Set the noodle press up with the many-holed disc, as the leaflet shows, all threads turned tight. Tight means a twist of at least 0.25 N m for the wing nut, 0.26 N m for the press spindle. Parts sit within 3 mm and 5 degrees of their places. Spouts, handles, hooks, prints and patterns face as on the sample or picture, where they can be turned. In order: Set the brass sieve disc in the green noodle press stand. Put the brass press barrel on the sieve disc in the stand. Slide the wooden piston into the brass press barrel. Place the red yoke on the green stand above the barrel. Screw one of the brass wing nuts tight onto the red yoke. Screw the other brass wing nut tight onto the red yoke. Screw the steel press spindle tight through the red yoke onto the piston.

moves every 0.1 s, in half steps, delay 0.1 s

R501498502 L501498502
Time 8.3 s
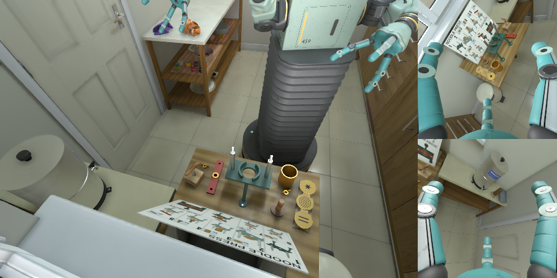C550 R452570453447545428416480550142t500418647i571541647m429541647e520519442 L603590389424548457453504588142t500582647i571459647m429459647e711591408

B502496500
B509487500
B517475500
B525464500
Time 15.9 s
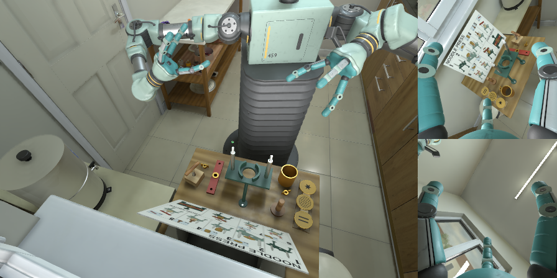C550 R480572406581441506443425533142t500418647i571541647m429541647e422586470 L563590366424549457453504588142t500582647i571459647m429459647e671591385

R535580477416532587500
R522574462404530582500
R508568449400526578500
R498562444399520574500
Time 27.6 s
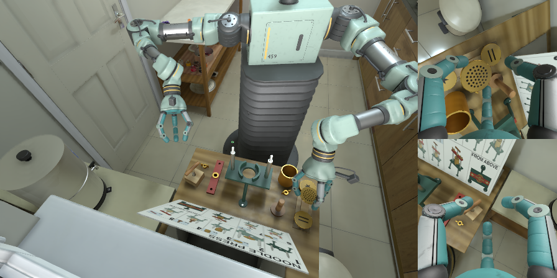C550 R460634368503564423405525517053t500465647i530517647m470517647e422586473 L572662322492588454484453413067t500540647i536478647m464478647e643600373

L470376517507522492500
L459388521507530489500
L449400524511538487500m507502498
L441410529513544486500i493502498
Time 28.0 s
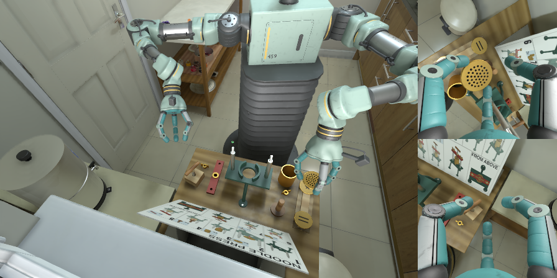C550 R460635368503564423405525517053t500465647i530517647m470517647e422587473 L567639325491590458471457414066t500540647i536479647m464479647e639583372

L429422534513552486500m507503498
L421434539514560485500i492502499
L410446544515568487500i492502499m507502499
L404454546514574488500
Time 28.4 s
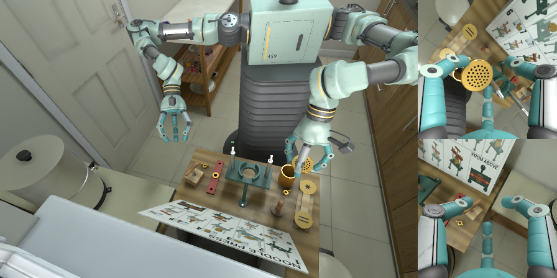C550 R460635368503564423405525518053t500465647i530517647m470517647e422587473 L554625331488594469442468425065t500540647i536480646m464481646e628571372

L404468546513574490500m508501499
L410482544512570493500i492502499
L421502539511562499500
L432520534509556499500m509501499
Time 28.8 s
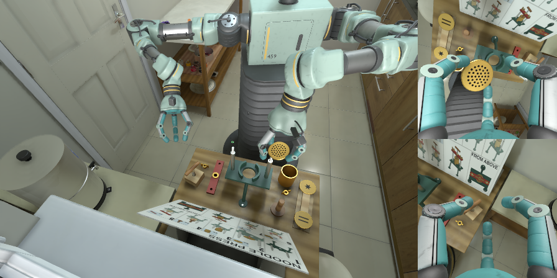C550 R460635368503564423405525517053t500465647i530517647m470517647e422587473 L536619339484597484412479457065t500540647i535480647m464481646e611566373

L442540528507548500500i491501499
L452556525505540501500
L464578521504532502500m509501499
L472596516502524503500m510501499
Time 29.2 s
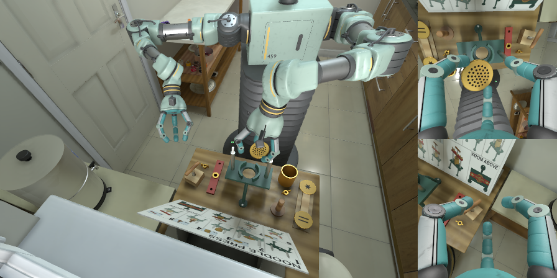C550 R460634368503564423405525517053t500465647i530517647m470517647e422587472 L524625345481598496403480487065t500540647i535480647m464480647e601571374

L484616512501516502500i491501498
L491622508501508502500
L499588505i490501498m510501498
hold
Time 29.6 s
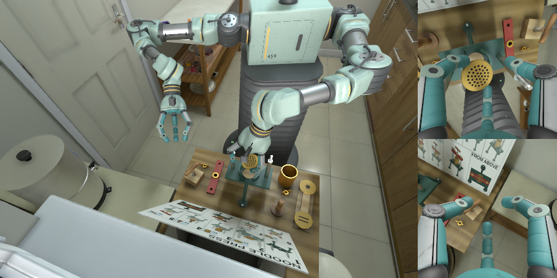C550 R460635368503564423405525517053t500465647i530517647m470517647e422587472 L519646347480598499402480498065t500540647i535480647m464480647e597584373

Lm511502498
hold
hold
hold
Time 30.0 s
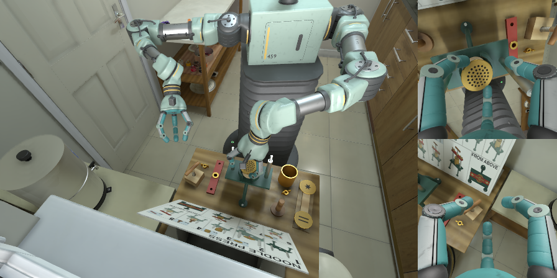C550 R460634368503564423405525517053t500465647i530517647m470517647e422587473 L519651347479598499402479498065t500540647i535480647m465480647e597588373

Li489501498m511502497
L503502501
L504510502500502500500m512502497
L505518501502506499500
L505520501504512500500
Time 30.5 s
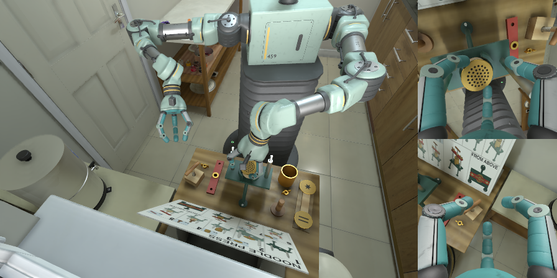C550 R460635368503564423405525517053t500465647i530517647m470517647e422587473 L519652347479598500402479499065t500540647i535480647m465480646e597588373

L504522502504514500500
L502522503504516500500
L502520503503514501500i488501498
L502514503i488501497
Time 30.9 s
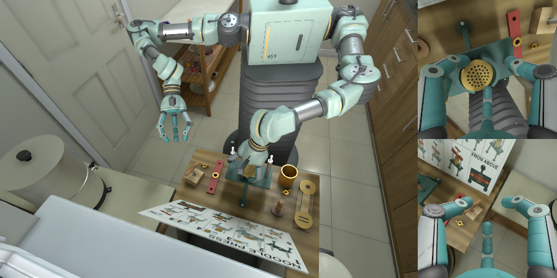C550 R460635368503564423405525517053t500465647i530517647m470517647e422587473 L519657347480598504402480507065t500540647i535480647m465480646e596591373

L504510502500504500500m512502498
Lm513502498
hold
L501496502500500500500i488501498
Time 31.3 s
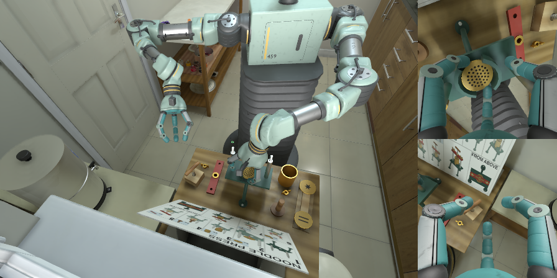C550 R460635368503564423405525517053t500465647i530517647m470517647e422587473 L520659347480598506403479510065t500540646i535480646m465480647e595593374

hold
Li487501498
L504496502
Lt500503500i490500498m511501497
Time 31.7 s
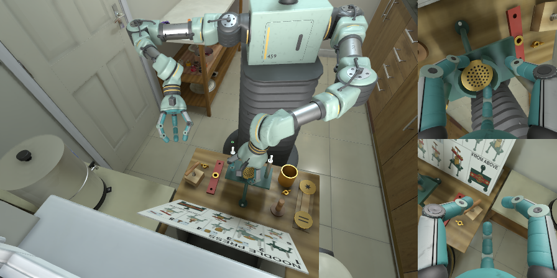C550 R460635368503564423405525517053t500465647i530517647m470517647e422587473 L519659347480598506403479510065t500540646i535479646m465480647e595593374

L502496503
L499494503t500506500i493498498m508499498
Lt500505500i494498498m507498498
L499494503t500507500i497497499m504497499
Lt500503500i498498499m503497499
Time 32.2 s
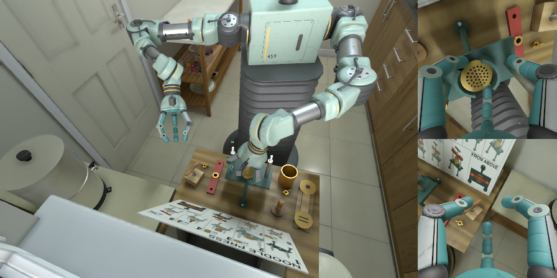C550 R460635368503564423405525517053t500465647i530517647m470517647e422587473 L519659347480598506403479510070t500545646i536477646m464478646e595593374

L501496502t500504500i501497500m500497500
L501496502i502498500m499497500
Li504498500m498498500
L501496502i506499501m497498500
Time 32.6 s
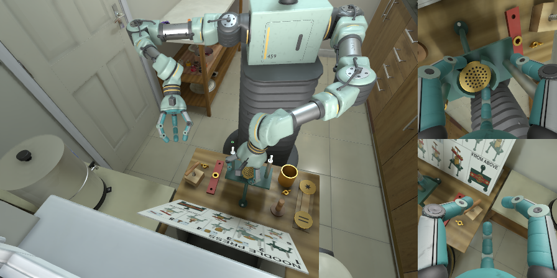C550 R460635368503564423405525517053t500465647i530517647m470517647e422587473 L519659347480598506403479510077t500550646i537475646m463475646e594593374

Li506500501m495500500
Lm495501500
Li502501500
hold
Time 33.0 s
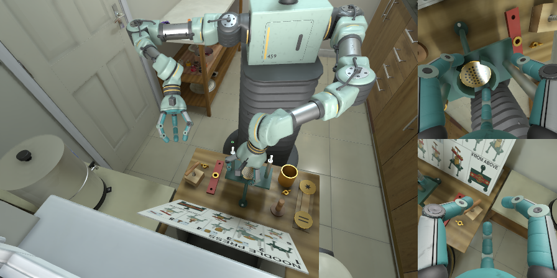C550 R460635368503564423405525517053t500465647i530517647m470517647e422587472 L519659347480598506403479510084t500550646i543474647m459474646e594593374

L502484503
L502462503
L502432503
L504408502m499500501
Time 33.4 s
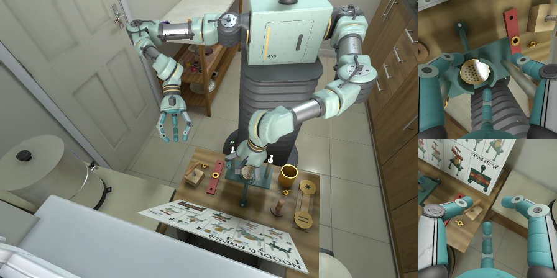C550 R460635368503564423405525517053t500465647i530517647m470517647e422587473 L518655347480598506403479510085t500550646i543475647m457475646e594591374

L504382502t500498500i497502500m503502500
L504362502t500493499i491505499m509506499
L506358506500498500500t500497500i497502500m503502500
L513370511499496503500t500500501i501499500m499499500e505432509
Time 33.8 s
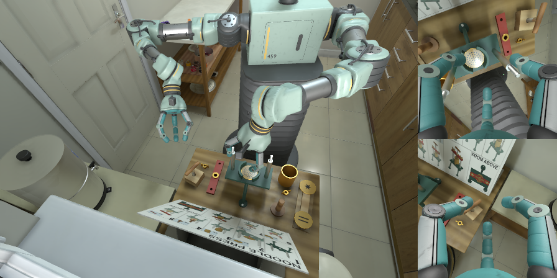C550 R460635368503564423405525517053t500465647i530517647m470517647e422587473 L519633347480598505403479510075t500547646i539478646m462478646e594578374

L532404519498490504500t500502501m496498501e536452498
L553444527497482506500t500501500
L572490537493476508500
L586530545494470513500
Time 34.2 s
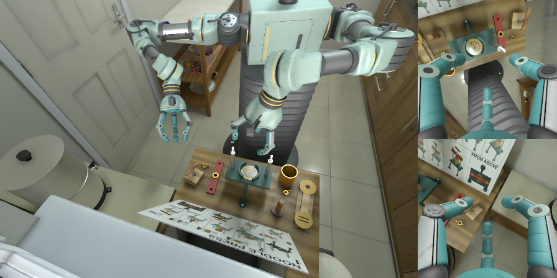C550 R460635368503564423405525517053t500465647i530517647m470517647e422586472 L524618350477597502403477503080t500548647i541476646m459476647e602567374

L594558548493466516500
L601578539492462518500
L605590523493458520500
L604598500495456524500
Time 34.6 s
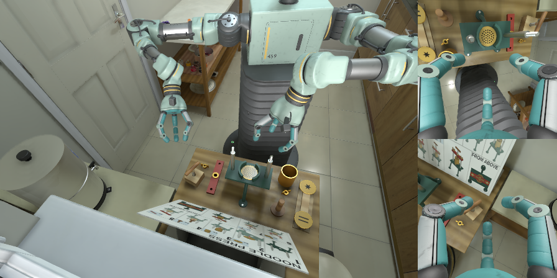C550 R460634368503564423405525517053t500465647i530517647m470517647e422586473 L542629357468594490407467483080t500548647i541476646m458476647e627575371

L598602483496456525500
L584606473495462524500
L567608473498468520500
L545606481498480513500
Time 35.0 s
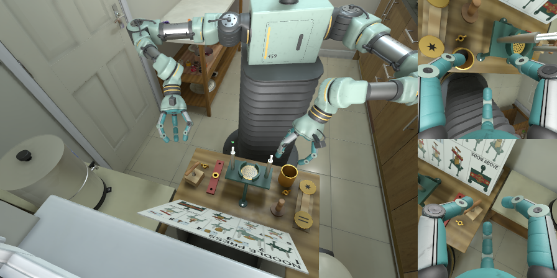C550 R460634368503564423405525517053t500465647i530517647m470517647e422586473 L558648353458588477421452461080t500548646i541476646m458476647e651594375

L525594491500488507500
L511560499
L504524500
hold
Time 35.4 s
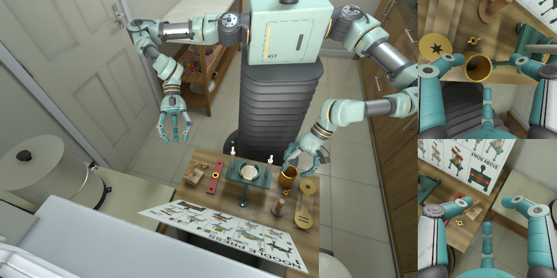C550 R460635368503564423405525517053t500465647i530517647m470517647e422586473 L562663351456586474427449455080t500548646i541476646m458476647e657608379

hold
L501518502498500501500
L501542502
L502558503
L504554502
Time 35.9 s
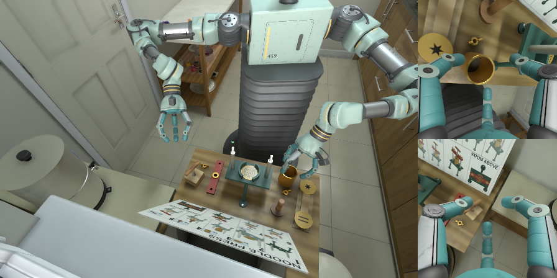C550 R460635368503564423405525517053t500465647i530517647m470517647e422586473 L562667351456586473427448456080t500548646i541476646m458476647e657611380

L502542503
L501528502
hold
hold
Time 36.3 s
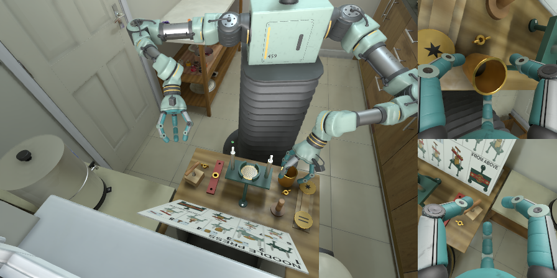C550 R460635368503564423405525517053t500465647i530517647m470517647e422586473 L563676351456586473427448456080t500548646i541476646m458476647e657617382

hold
Lt500492500i493504500m507504500
Lt500488500i490506500m511506500
Lt500489500i490506500
Lt500496499i494504499m506503499
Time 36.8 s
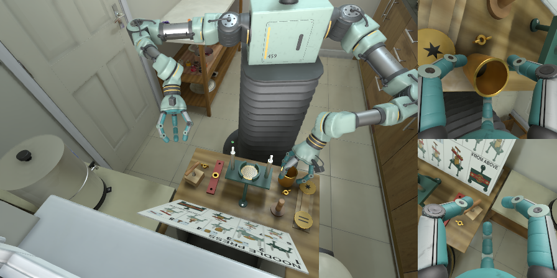C550 R460635368503564423405525517053t500465647i530517647m470517647e422586473 L563676351456586473427448456068t500542647i537479647m463479647e657617382

Lt500491498i489507497m511507497
Lt500485495i481511493m519511493
Lt500484495i480511493m520511492
Lm520511493
Lt500486496
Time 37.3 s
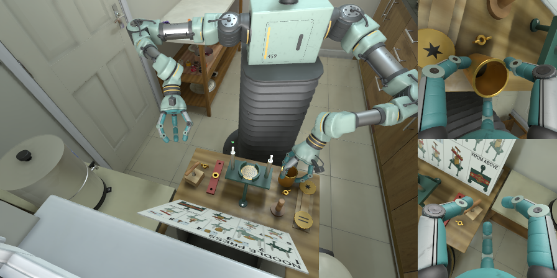C550 R460635368503564423405525517053t500465647i530517647m470517647e422586473 L563676351456586473427449456059t500537646i532481646m467482646e657617382

hold
hold
L506480503
L509458508
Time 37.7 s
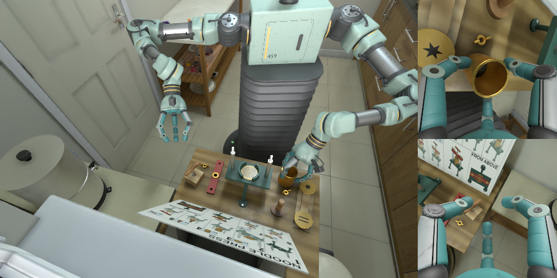C550 R460635368503564423405525517053t500465647i530517647m470517647e422586473 L562676351456586473427449456059t500537645i532481646m467482646e657617382

L508420523500494500500
L501394538501484497500
L473380553502470496500
L438384556504460495500
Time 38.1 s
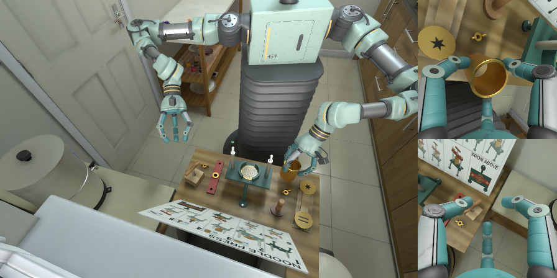C550 R460634368503564423405525517053t500465647i530517647m470517647e422586473 L564665354457586472428449452058t500535645i533481646m468481646e658611380

L406394540505454497500
L390404517504452495500
L386412487502454496500t500489498i480511493
L387420463501456497500
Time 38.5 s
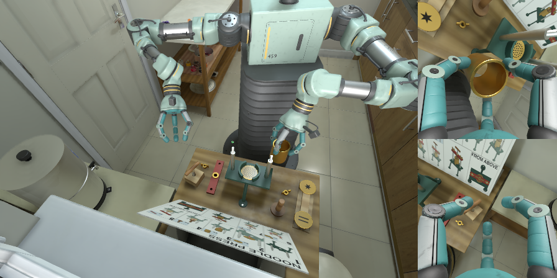C550 R460635368503564423405525518053t500465647i530517647m470517647e422586473 L549646361469588465442453433058t500535645i533481646m468481646e637598371

L399442452500462500500e373438499
L413470448498470501500e391460507
L436508449498480501500e420486509
L455536454498488501500e447508507
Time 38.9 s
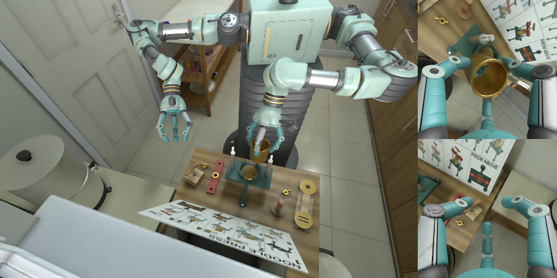C550 R460634368503564423405525517053t500465647i530517647m470517647e422586472 L530636353480589458460454421058t500535646i532480646m467481646e612586370

L479534471e471506505
L493514488
Lt500489497m521511493
hold
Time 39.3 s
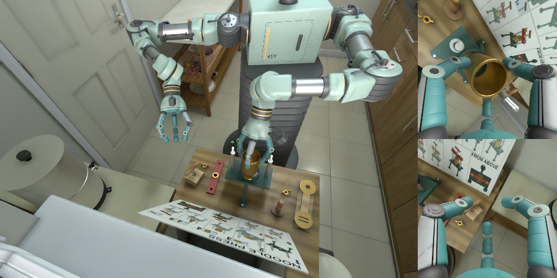C550 R460635368503564424405525517053t500465647i530517647m470517647e422587472 L523642346482588457465453419058t500535646i532480646m467481646e605586371

L504494502
hold
L505500504
L506502506
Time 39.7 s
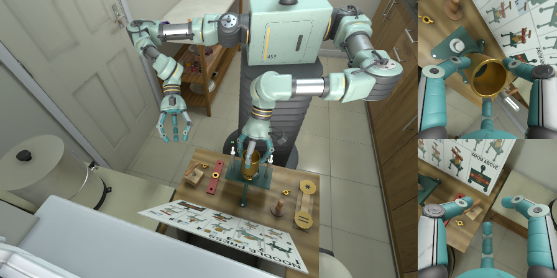C550 R460634368503564423405525517053t500465647i530517647m470517647e422587473 L523642346482588457465453419058t500535646i532480646m468480646e605586371

L504506507
L503510505i479510493m521511492
L502514503
L502516503
